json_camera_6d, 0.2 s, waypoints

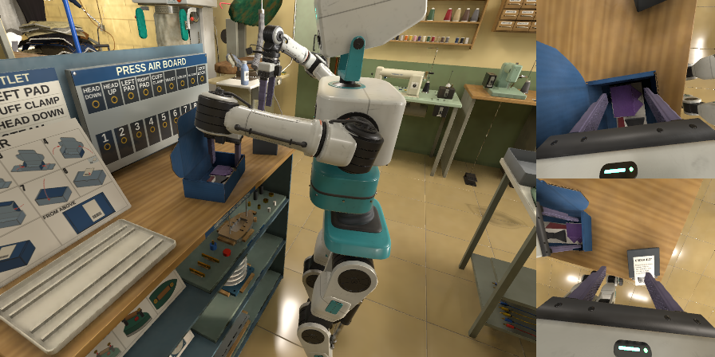R -13 -297 1145, -12 87 47, 30 -42 86, 90. L -163 -62 1071, -7 70 71, 97 22 -12, 85. Base. Camera 525, 3 -87 -49
{"right": {"position": [-0.013, -0.297, 1.145], "rotation": [-0.946, -0.246, 0.213, 0.302, -0.418, 0.857], "gripper": 0.090}, "left": {"position": [-0.163, -0.062, 1.071], "rotation": [0.241, -0.675, 0.697, 0.968, 0.222, -0.120], "gripper": 0.085}, "base": [0.000, 0.000, 0.000]}

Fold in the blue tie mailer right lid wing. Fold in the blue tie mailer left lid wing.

{"right": {"position": [-0.049, -0.293, 1.137], "rotation": [-0.848, -0.252, 0.466, 0.526, -0.304, 0.794], "gripper": 0.077}, "left": {"position": [-0.159, -0.100, 1.043], "rotation": [0.236, -0.691, 0.683, 0.969, 0.219, -0.114], "gripper": 0.085}, "base": [0.000, 0.000, 0.000]}
